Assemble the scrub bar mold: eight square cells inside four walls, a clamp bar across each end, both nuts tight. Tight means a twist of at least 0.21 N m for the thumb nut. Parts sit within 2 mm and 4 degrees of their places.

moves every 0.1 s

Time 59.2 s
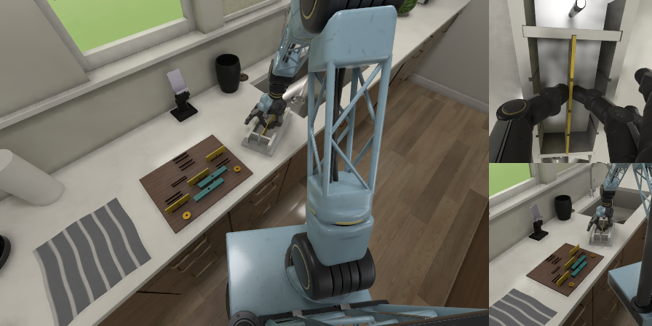C557 R530672416493600504411492545000t500488674i530594676m500508677r470594676e536519333

R500505500
R500500500
hold
hold
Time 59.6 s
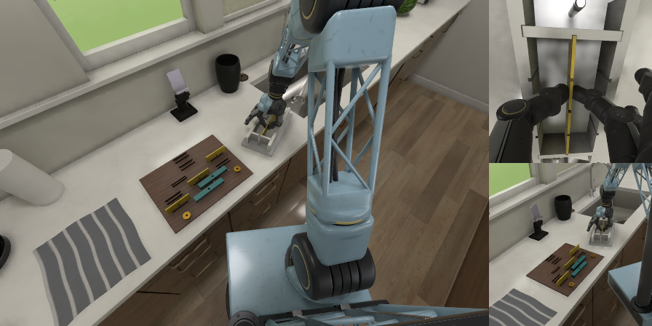C557 R530672416493600504411492545000t500488674i530594676m500508677r470594676e536519334

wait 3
Rt500522489m500466480
Rt500509496m500485493
Rt500499500m500499500
R500499500m500501500
R500494499t500499500
R497486498500501501500m500500499
R488474492501502502500t500498499m500501499
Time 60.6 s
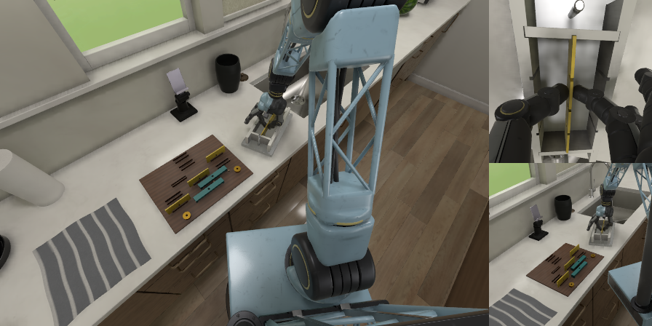C557 R530670415492600504411491545002t500486675i530594676m500511678r470594676e537518332

R477468485501504502500t500494500i500507497m500506500r500507497
R462475475502506503500t500493500i500517491m500507500r500518490
R450488468502508505500t500494501i500517491m500506501r500520489
R444497463503510506500t500498501i500516490r500519488
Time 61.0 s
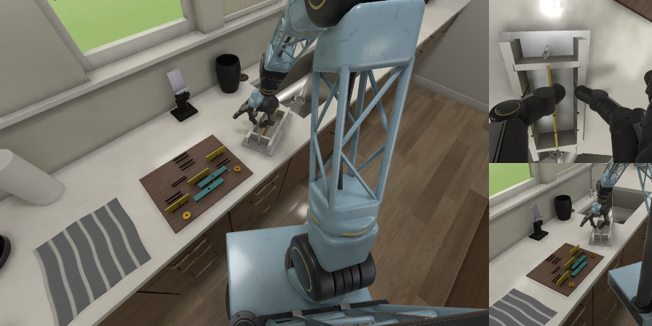C557 R516660407488599508416486552014t500480675i530608670m500517677r470608669e534511320

R442499461503510506500i500514490r500514490
R441500460503510505500i500511491r500510492
R441500461503510505500i500508493
R441500462504510506500i500504496r500503497
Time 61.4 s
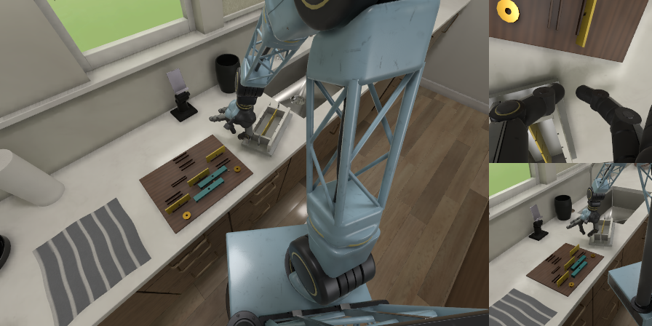C557 R492660392483597515426477563015t500480676i530620661m500518678r470623659e528506308

R442501462504510506500i500505496r500502498
R448506466504509505500
R457512471503507504500
R472515481502505502500
